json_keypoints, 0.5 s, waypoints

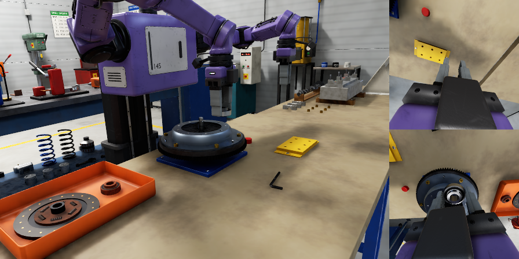R 371 -59 186, 1 0 -100, 6 -100 0, 51. L 409 344 221, -1 -1 -100, -9 100 -1, 26. Base. Camera 792 -745 361, -58 76 -28, 80 60 -5
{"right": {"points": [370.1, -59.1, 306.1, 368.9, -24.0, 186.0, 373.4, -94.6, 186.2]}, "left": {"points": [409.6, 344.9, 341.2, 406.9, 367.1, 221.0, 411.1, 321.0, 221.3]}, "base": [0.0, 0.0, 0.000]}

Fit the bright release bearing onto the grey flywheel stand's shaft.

{"right": {"points": [263.8, -16.4, 294.7, 246.1, 8.3, 174.7, 281.4, -41.3, 174.7]}, "left": {"points": [409.6, 345.2, 340.9, 406.9, 367.3, 220.8, 411.1, 321.3, 221.1]}, "base": [-0.1, 0.0, 0.000]}
